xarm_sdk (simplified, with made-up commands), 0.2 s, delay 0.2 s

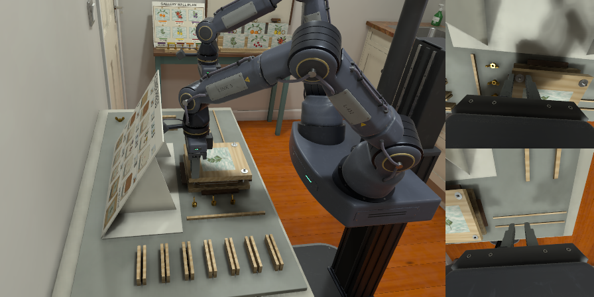R 449 -271 159, 0 0 -100, 1 -100 0, 20. L 519 43 77, -1 0 -100, 0 -100 0, 24. Base. Camera 619 835 656, -18 -83 -53, -98 17 7
right.set_servo_cartesian([448.5, -271.0, 158.8, 179.7, 0.1, 0.4])
right.set_gripper_position(157)
left.set_servo_cartesian([518.9, 43.2, 76.8, -179.9, 0.3, 0.2])
left.set_gripper_position(189)
base.move(0.0, 0.0, 0.0)

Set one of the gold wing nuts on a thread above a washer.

right.set_servo_cartesian([448.4, -271.0, 158.8, 179.7, 0.1, 0.4])
left.set_servo_cartesian([518.6, 43.8, 82.8, -180.1, 0.1, -0.3])
left.set_gripper_position(252)
base.move(0.0, 0.1, 0.0)
